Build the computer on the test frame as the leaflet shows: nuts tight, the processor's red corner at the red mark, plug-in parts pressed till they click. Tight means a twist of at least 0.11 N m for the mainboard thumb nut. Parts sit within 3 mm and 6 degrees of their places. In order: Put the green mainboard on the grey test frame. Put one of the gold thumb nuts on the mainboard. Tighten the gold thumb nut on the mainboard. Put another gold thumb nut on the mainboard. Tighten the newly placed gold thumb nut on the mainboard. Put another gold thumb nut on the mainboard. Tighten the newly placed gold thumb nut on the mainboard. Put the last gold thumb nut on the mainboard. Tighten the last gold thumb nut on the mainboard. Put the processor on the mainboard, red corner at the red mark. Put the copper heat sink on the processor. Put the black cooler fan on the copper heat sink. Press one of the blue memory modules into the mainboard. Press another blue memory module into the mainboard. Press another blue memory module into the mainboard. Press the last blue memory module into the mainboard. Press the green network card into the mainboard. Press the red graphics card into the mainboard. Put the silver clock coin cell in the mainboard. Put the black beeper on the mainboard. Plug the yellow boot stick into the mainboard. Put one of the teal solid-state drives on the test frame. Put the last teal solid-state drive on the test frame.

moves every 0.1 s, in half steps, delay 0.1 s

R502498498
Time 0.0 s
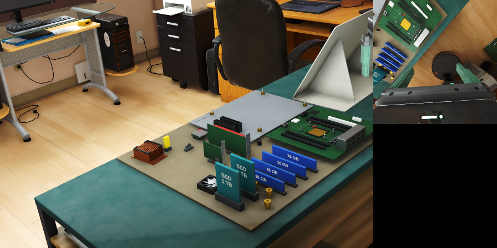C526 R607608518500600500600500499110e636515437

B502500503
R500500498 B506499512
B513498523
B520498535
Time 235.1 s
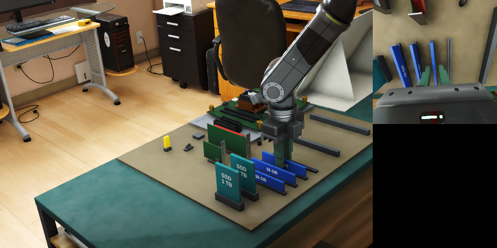C526 R544662517500600500574500567020e580524486

hold
R502500500
hold
hold
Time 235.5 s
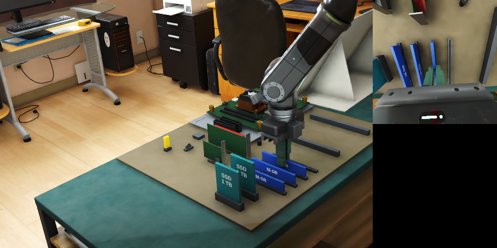C526 R544662517500600500574501567005e580523486

hold
hold
R502484502
R503470509
R502458533
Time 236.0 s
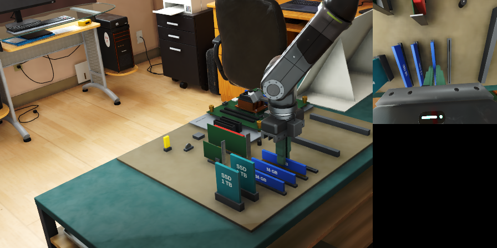C526 R544660517500600499574501567005e581523486

R504454560
R506462584
R507472603
R506476609
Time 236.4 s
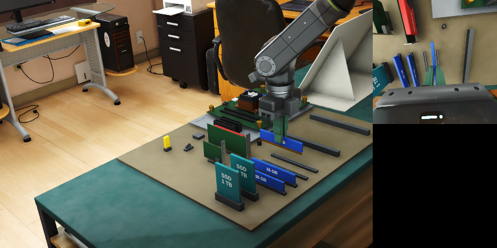C526 R545651532499600499574501567005e587521489

R506478609
R506478609
R506478609
R504476608
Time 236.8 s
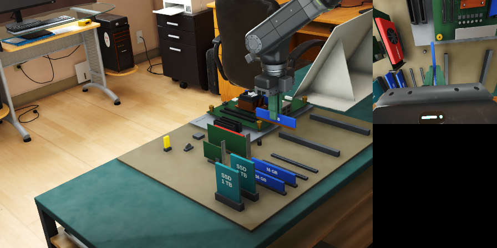C526 R546646556499600499574501567005e587524500

R504476606
R506476607
R506476607
R506476607
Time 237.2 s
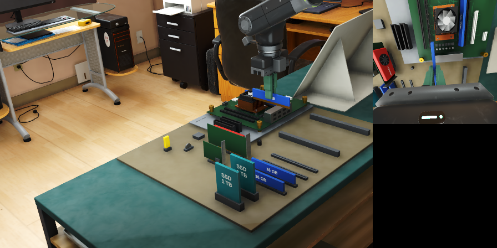C526 R546641580500600499574501567005e585530513

R506478607
R504478606
R505482602
R504502582
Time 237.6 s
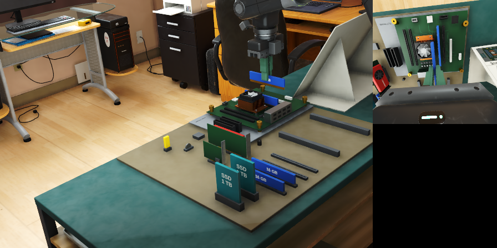C526 R547636604500600499574501567005e584539526

R502526557
R501556529
R501574508
R500564498
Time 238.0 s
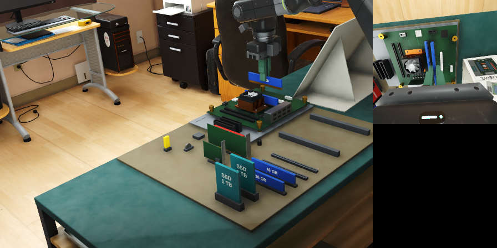C526 R548645616500600499574501567005e581549537

R500540498
R501518496
hold
R500498498
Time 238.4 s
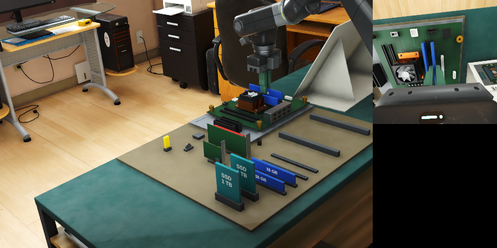C526 R548653615500600500574501567005e580552539

hold
hold
hold
R499498496
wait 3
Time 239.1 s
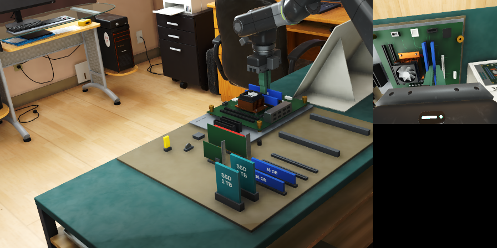C526 R547653615500600500574501567005e579552539

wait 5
R500504498500498500500
R501512496
R501516496
R500514498
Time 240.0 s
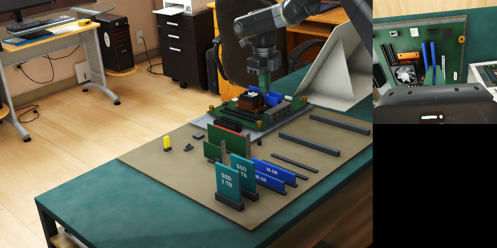C526 R547655615500600500574501568005e579553539

hold
hold
R500502498
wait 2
R500508498
R500514498
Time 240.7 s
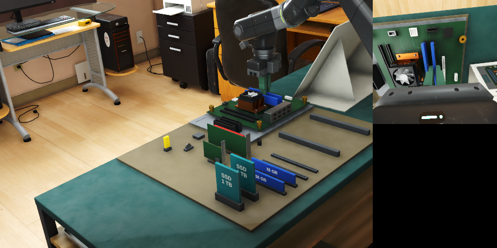C526 R547656615500600500574500568005e579554540

R500520498
R500524498
R500524498
hold
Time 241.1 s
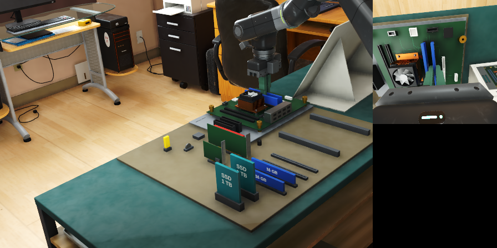C526 R547657615500600500574500568005e579554540

R500516498
R500508498
R500500498
R500492498
hold
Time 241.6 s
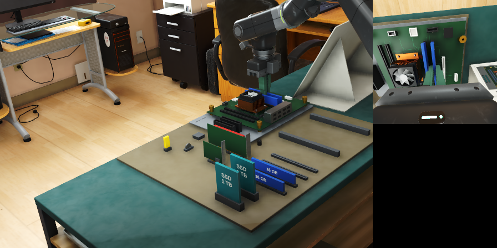C526 R547657615500600500574500568005e579554540

hold
R500490498500500500510
R500490498500500500506
hold
R503494496
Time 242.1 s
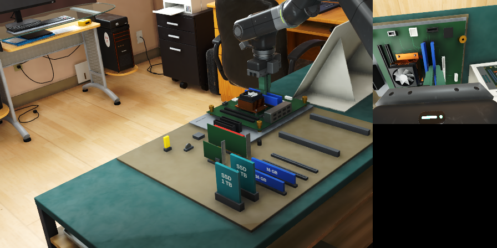C526 R547656615500600500574500568013e579553540

hold
hold
R500500498
hold
